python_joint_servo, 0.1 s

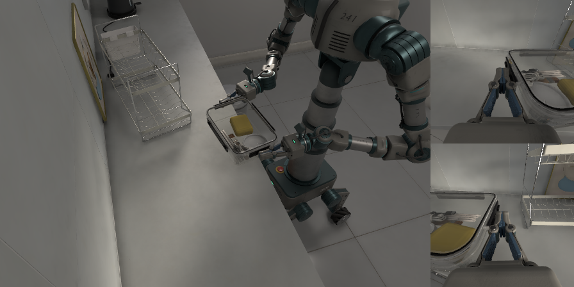R joints -11 29 -40 126 -62 -43 -106, 417 -119 940, 99 13 -8, 13 -99 0, 0. L joints -21 27 -24 127 -59 -28 -108, 416 173 939, 99 -13 -6, -13 -99 1, 0. Torso joints 426. Base. Camera 860 718 1778, -29 -59 -75, -90 44 0
right.servo_j([-0.187, 0.506, -0.705, 2.198, -1.077, -0.746, -1.852])
right.gripper.move(0.000)
left.servo_j([-0.367, 0.465, -0.422, 2.219, -1.034, -0.492, -1.881])
left.gripper.move(0.000)
torso.move(0.426)
base.move(0.000, 0.000, 0.000)

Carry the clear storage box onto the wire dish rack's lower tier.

right.servo_j([-0.183, 0.497, -0.714, 2.198, -1.079, -0.745, -1.861])
left.servo_j([-0.363, 0.459, -0.436, 2.220, -1.035, -0.493, -1.891])
base.move(-0.003, -0.009, 0.004)
